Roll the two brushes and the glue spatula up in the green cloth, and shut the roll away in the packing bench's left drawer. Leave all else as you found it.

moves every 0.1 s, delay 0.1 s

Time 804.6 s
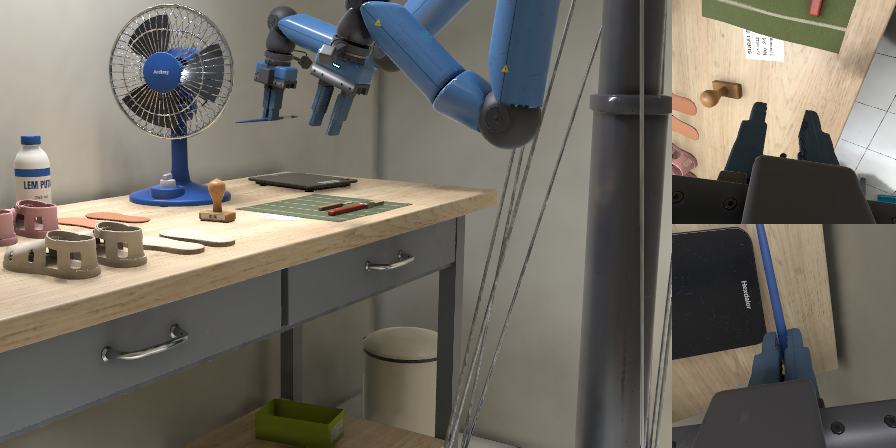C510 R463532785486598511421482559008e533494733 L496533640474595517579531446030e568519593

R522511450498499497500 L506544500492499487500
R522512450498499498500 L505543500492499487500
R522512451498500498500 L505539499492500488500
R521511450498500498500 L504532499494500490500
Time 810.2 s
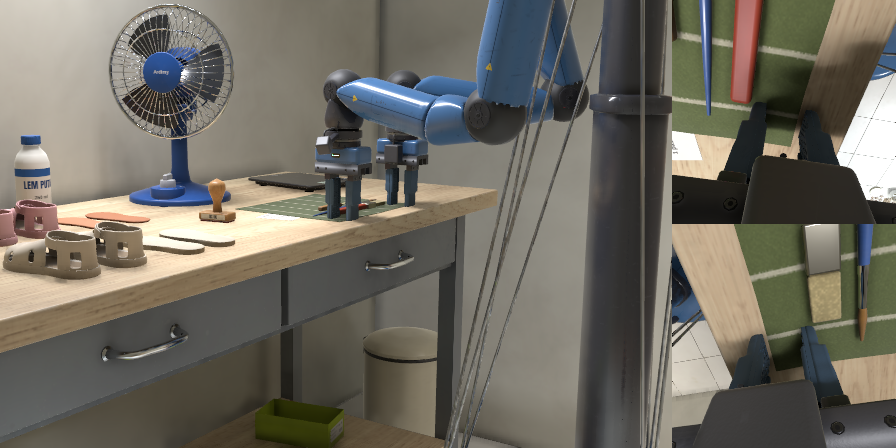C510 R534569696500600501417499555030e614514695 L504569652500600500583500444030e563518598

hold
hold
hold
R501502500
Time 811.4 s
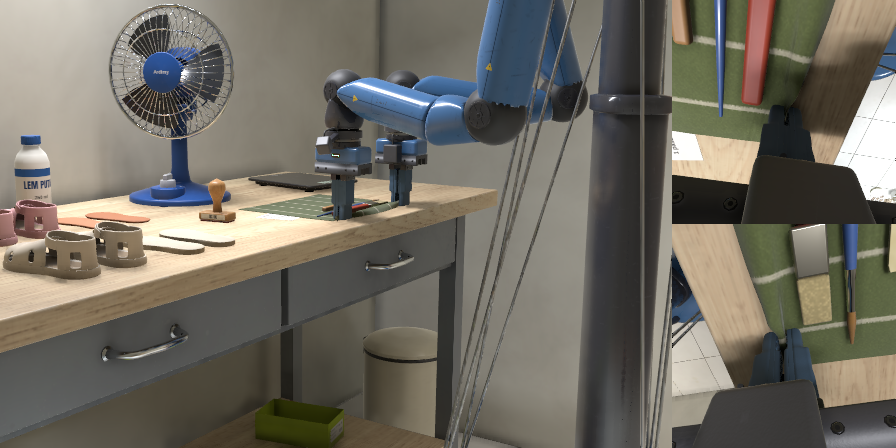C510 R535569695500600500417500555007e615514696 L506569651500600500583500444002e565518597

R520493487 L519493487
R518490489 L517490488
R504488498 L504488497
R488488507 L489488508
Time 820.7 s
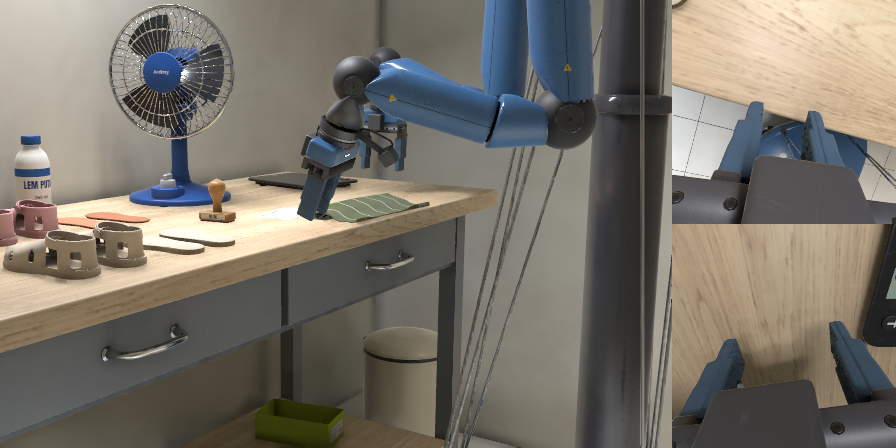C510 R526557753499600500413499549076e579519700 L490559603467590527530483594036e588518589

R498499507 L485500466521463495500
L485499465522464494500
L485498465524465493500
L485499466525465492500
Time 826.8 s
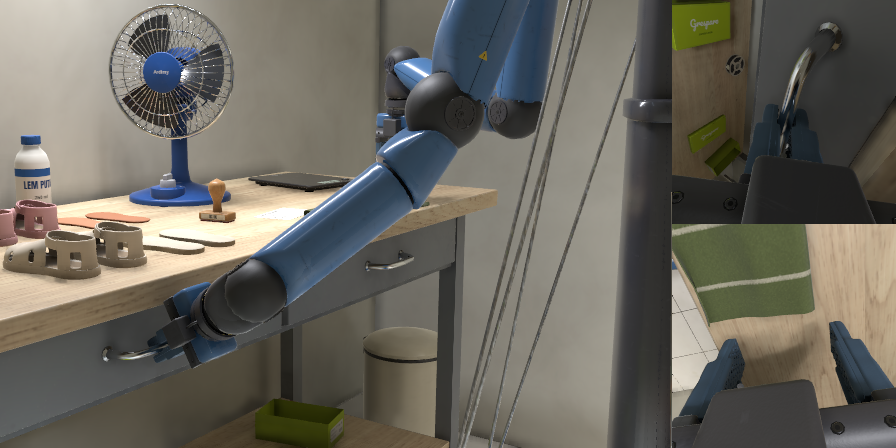C510 R534557708499600501419499559076e581519646 L442597540437551559458414529012e538515525

L540502473495500493500
L543502471494500490500
L543502471493500489500
L542502471492500489500
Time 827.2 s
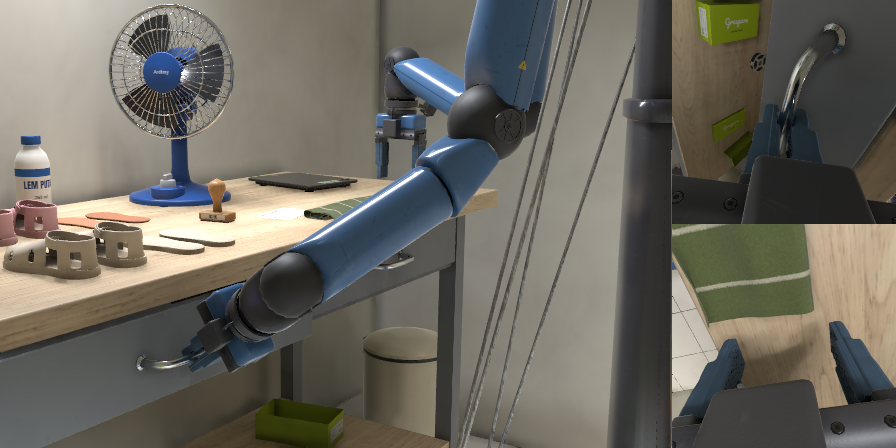C510 R534557708499600501419499558076e581519646 L459597529444561555449422535012e554518528

L541502471492499489500
L541502471492499489500
L542503470492500489500
L542502470493500490500
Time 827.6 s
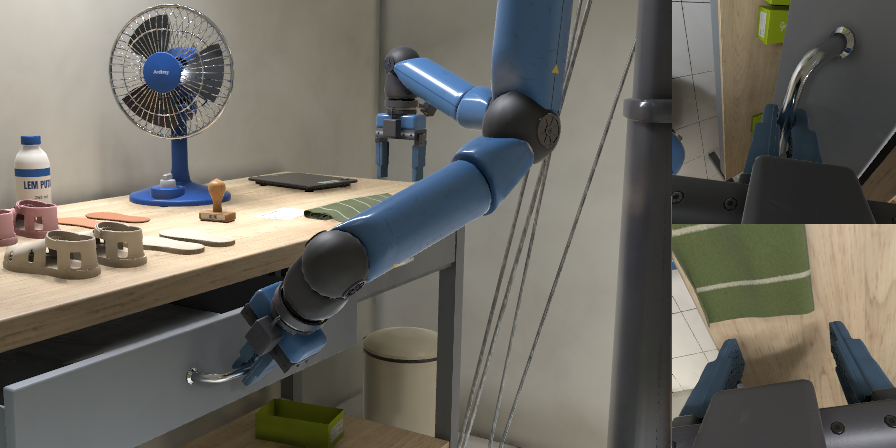C510 R534557708499600501419499558076e581519646 L478597517455575547437435543012e563519533

L540502472494500492500
L533502476
L525502481498500498522
L513502489
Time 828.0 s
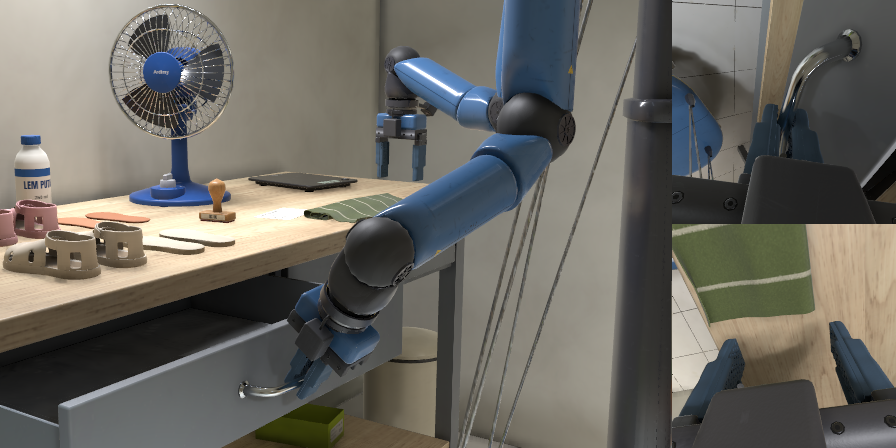C510 R534557708499600501419499558076e581519646 L494597506461582543432443546012e566519536

L504502495
hold
hold
hold
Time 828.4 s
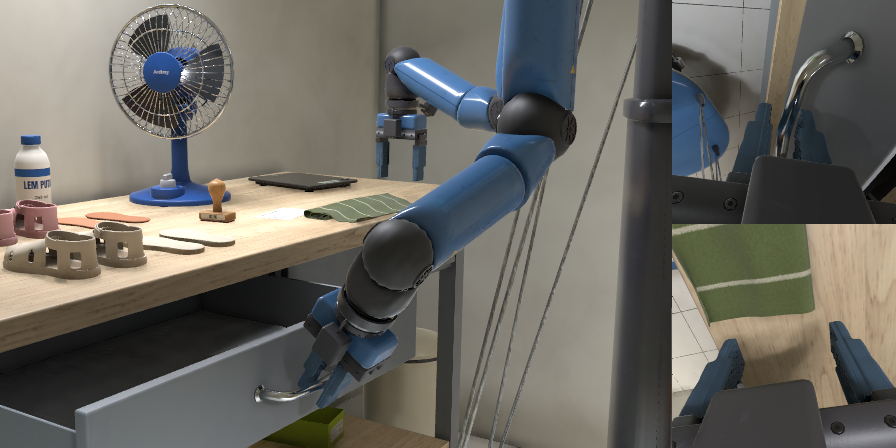C510 R534557708499600501419499558076e581519646 L496598504462582542431444547034e566519536

L501497499
L506485494497499497500
L509473488493499494500
L502467489487499488500
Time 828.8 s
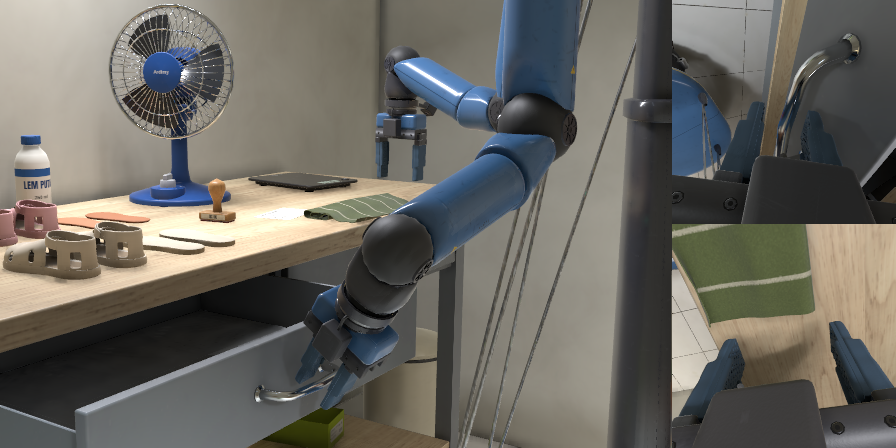C510 R534557708499600501419499558076e581519646 L497593502465585539429448548034e568519538

L494465493481498482500
L489463495478498480500
L484463498479498482500
L475466509487498489500
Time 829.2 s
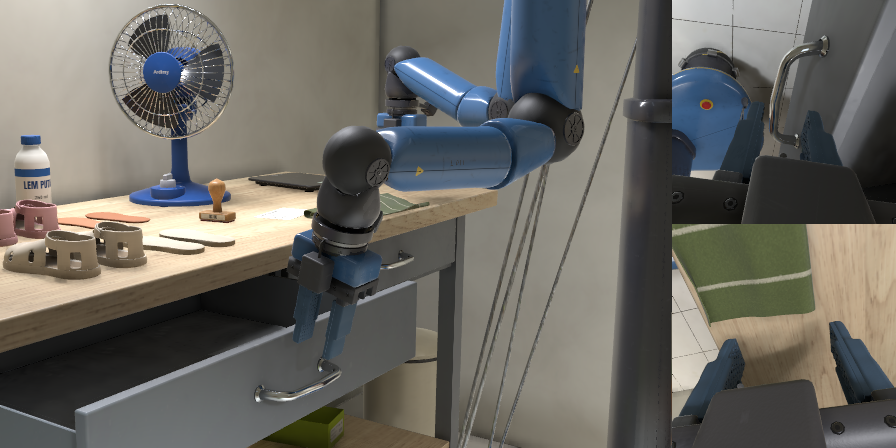C510 R534557708499600501419499558076e581519646 L495577499488599511419484556034e567519536

L466470520495499496500
L464472527
L467474532501501499500
L477480540
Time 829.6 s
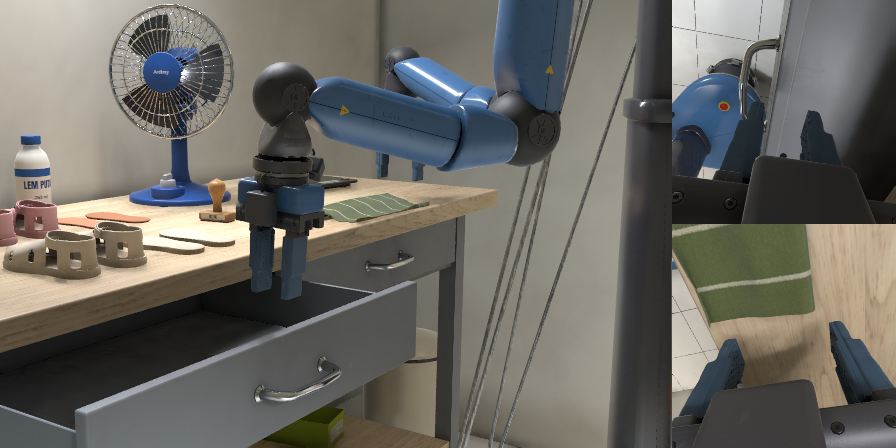C510 R534557708499600501419499558076e581519646 L480564508495600502417495556034e556519532

L488486548
L499493553500500500500
L507498554
L509499554500501500500
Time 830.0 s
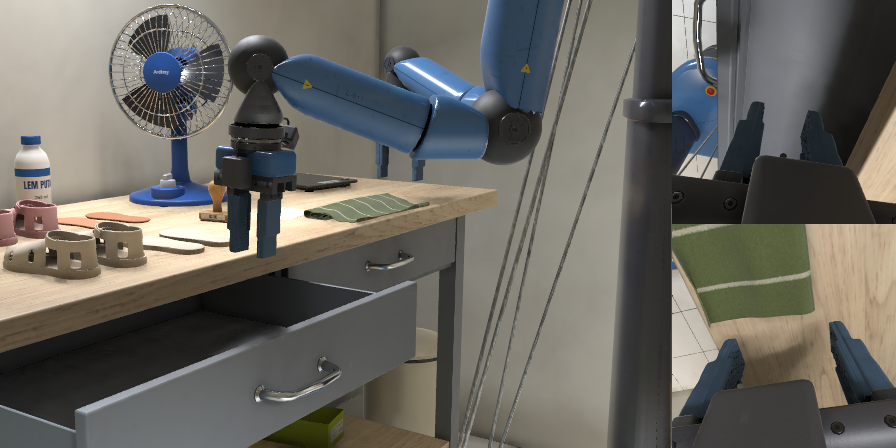C510 R534557708499600501419499558076e581519646 L476559530496600502417496556034e557519534

L509499554
L509500554501500499500
L508500554501500499540
L508500554501501499540
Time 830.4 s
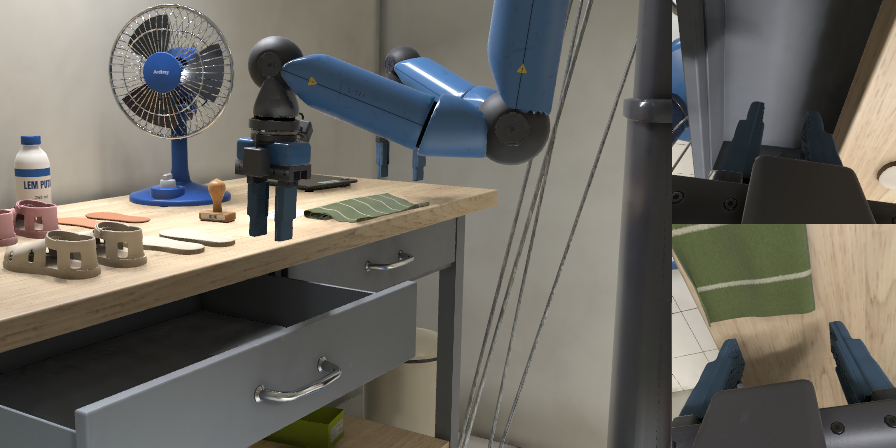C510 R534557708499600501419499558076e581519646 L480558554497600501418497557034e557519536

L508500554501501499540
L509500555500500499540
L509500555500500499534
L508499554
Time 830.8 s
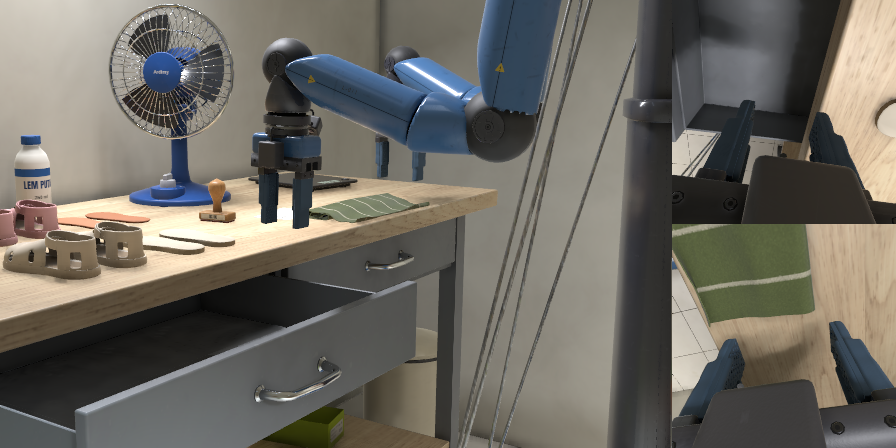C510 R534557708499600501419499558076e581519646 L484558579498600500418498557064e552518542

L508499554
L508500554501501499500
L508500554
L508499554
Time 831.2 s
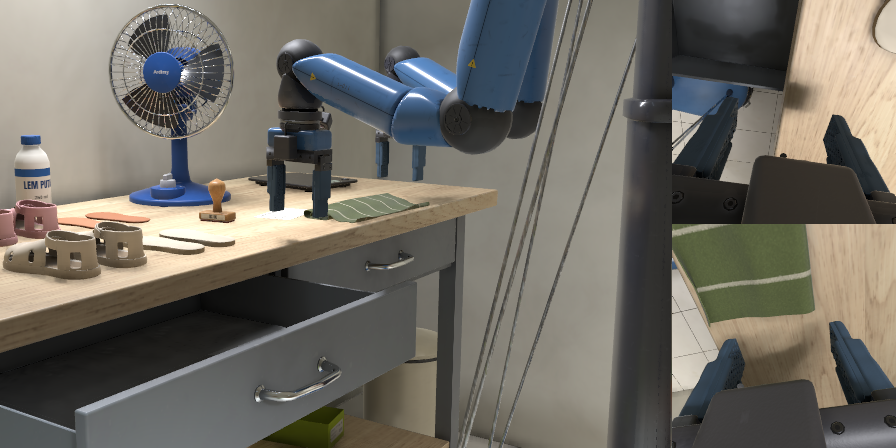C510 R534557708499600501419499558076e581519646 L487558603499600500418499558076e546515552

L507499554
L507499554500501499500
L508499554
L508499554
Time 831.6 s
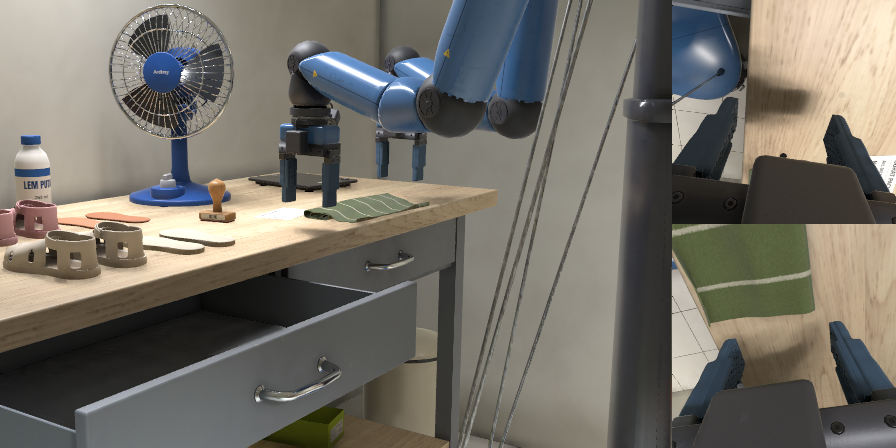C510 R534557708499600501419499558076e581519646 L491557627499600500419500559076e540509567

L508499553
L507498549
L506499541500500499500
L503499524
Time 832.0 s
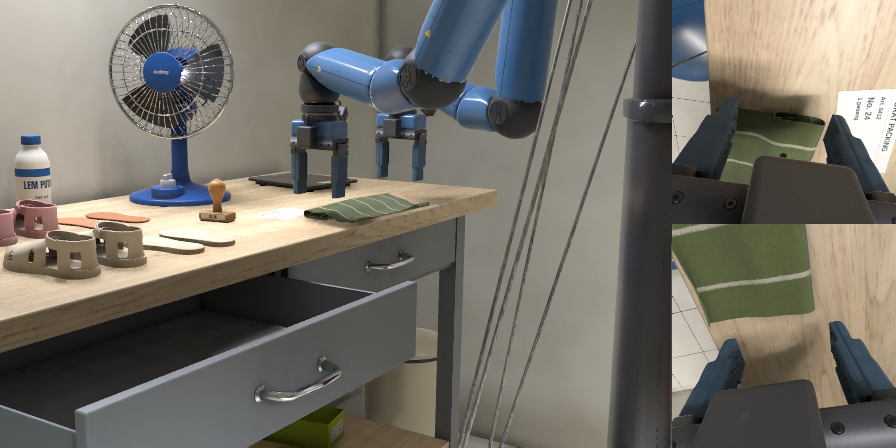C510 R534557708499600501419499558076e581519646 L494557649500600499419500559076e535499583

hold
hold
hold
hold
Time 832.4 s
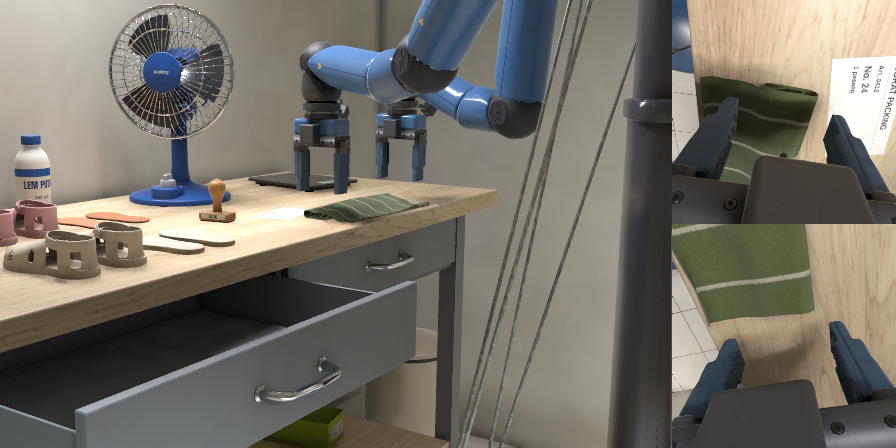C510 R534557708499600501419499558076e581519646 L495557653500600499419501558076e535498585

hold
R494508494499500500497 L500511503500500500497
R488516488499500499500 L501520504
R489520489 L501522503
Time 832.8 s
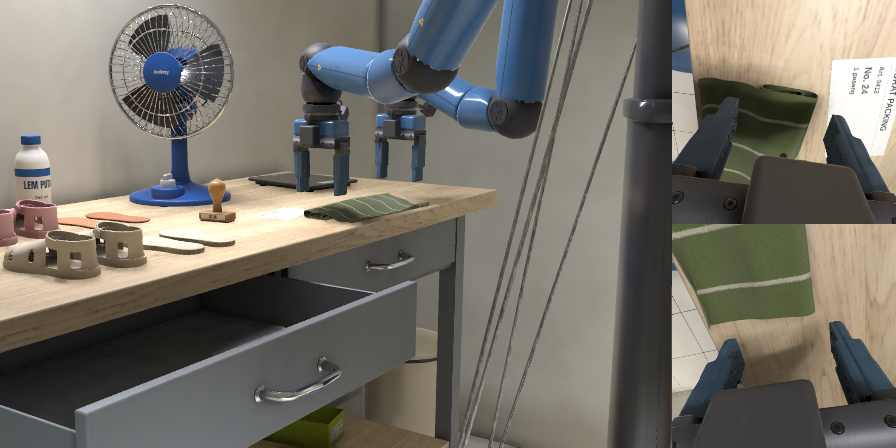C510 R532559706500600500419500558076e581519645 L495560654501600499419501558075e535497586

R493521492 L500520502501501501500
R497519496 L500516501
R500514499 L500511500
R501507500 L500505500
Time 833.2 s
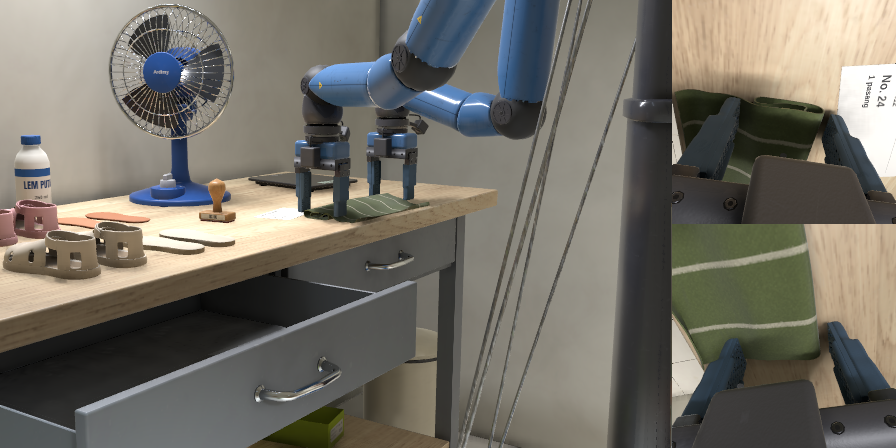C510 R530568703500600500419500558073e582519644 L495568655500600500419500559073e534496587

R500502500
R500501500500500500460 L500501499500500500460
R500501500500500500460 L500501500500500500460
R500501501500500500460 L500501500500499500460
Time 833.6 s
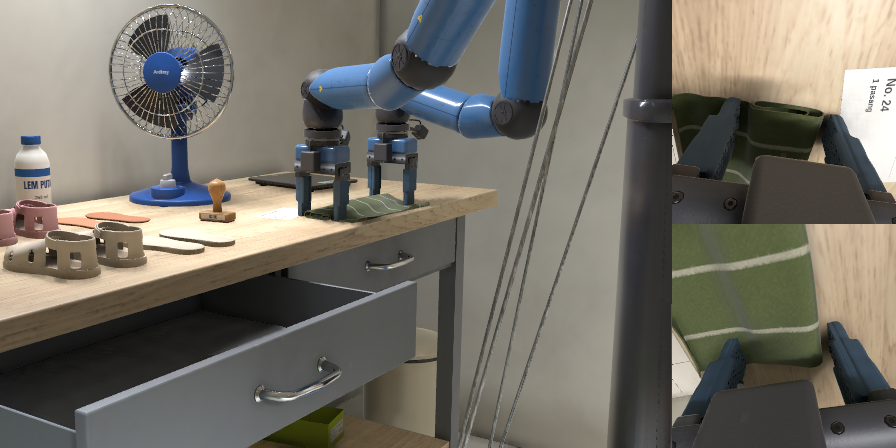C510 R530569703501600500419500558073e582519644 L495569655500600500419500559073e534496587

hold
L500501500500500500460
R500501500500500501490 L500501500500500500490
R499501500500500501490 L499501500500500500490
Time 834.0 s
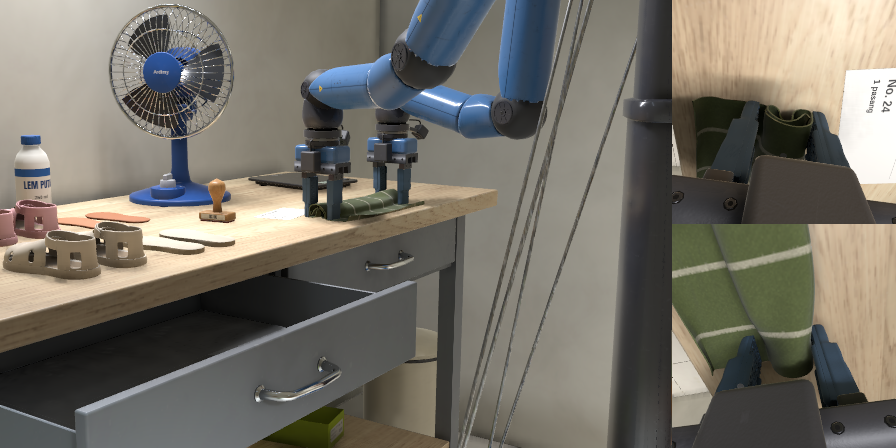C510 R530569703500600500419501558033e582519644 L495569654500600500419500559032e534496587

R499501501500500500490 L499501500500500500490
R500501501500500500490 L499501500500500500490
R500501500500500500490 L500501500500500500490
R500501500500500500490 L500501500500500501490
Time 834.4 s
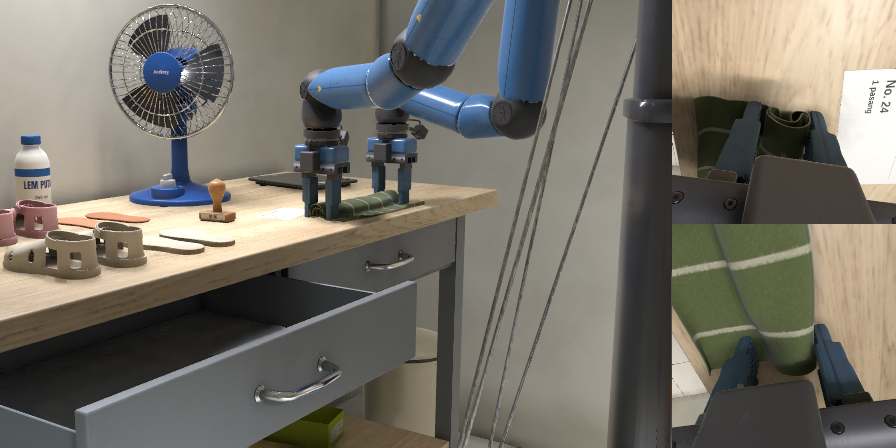C510 R530569704501600500419501558049e582519644 L495569654501600500419501559025e534496587

R500501500500500500490 L500501500500500501490
L500501500500500500490
R500501500500500501490 L500501500500500500490
R500501500500500501490 L500501500500500500493
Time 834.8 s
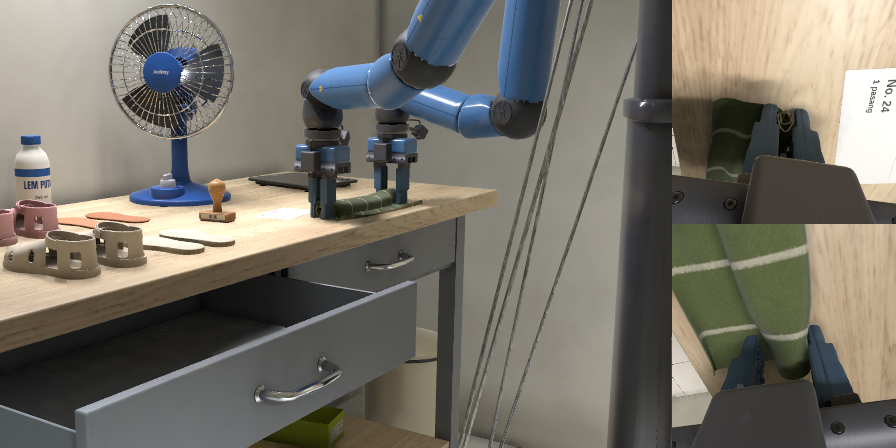C510 R530569704501600499419501558040e582519644 L495569654500600500419500559013e534496587

R500501500500500500490 L500501500500500500494
R500501501500500500490 L500501500500500500494
R500501501500500500490
R500501500500500500490 L499501500500500500495
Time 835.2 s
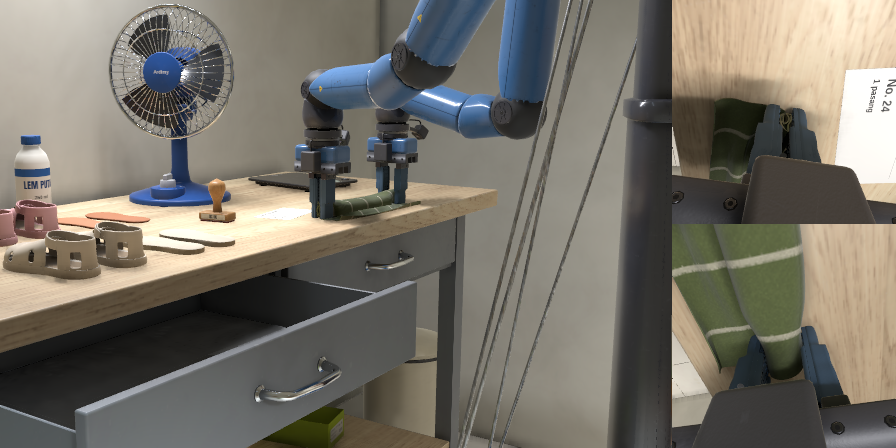C510 R530569704500600499419501558027e582519644 L495569655500600500419500559010e534496587

R500501500501500500490 L499501500500500500495
R500501501501500500490
R500501501500500500490
hold
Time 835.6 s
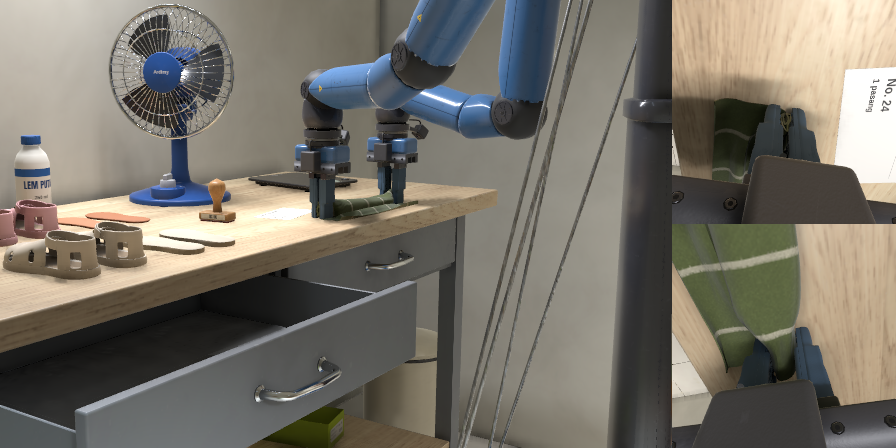C510 R530569703500600500419501559021e582519644 L495569655500600500419500559008e534496587

hold
R500501501500500500494
R500501501500500500494
R500501501500500500494
